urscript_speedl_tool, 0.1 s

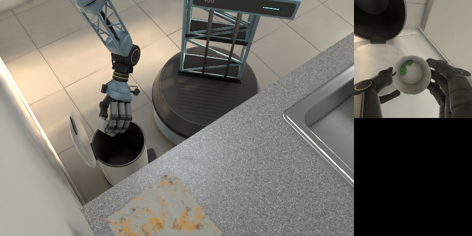R -230 1086 606, -24 67 -70, 62 -45 -64, 79, tips 0 -55 176, 30 40 178, 0 47 178, -30 37 178. Camera 1684, 2 86 51, 100 -3 0

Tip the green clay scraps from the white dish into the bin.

speedl(in_tool([0.110, -0.087, 0.095, -0.38, -0.35, -0.63]), a=5)
rq_move(148)
set_thumb([0.000, 0.000, 0.000])
set_index([0.000, 0.000, 0.000])
set_middle([0.000, 0.000, 0.000])
set_ring([0.000, 0.000, 0.000])
